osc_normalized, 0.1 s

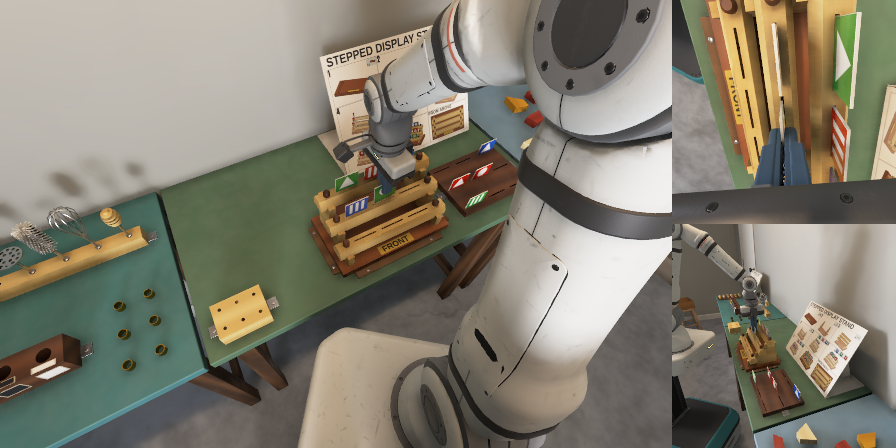R 444 139 151, 6 -8 -100, 79 61 0, 1. Camera -7 163 673, 54 10 -83, 18 -98 0

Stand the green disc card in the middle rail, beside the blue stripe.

[-0.006, -0.001, -0.015, 0.000, 0.000, 0.000, 0.99]
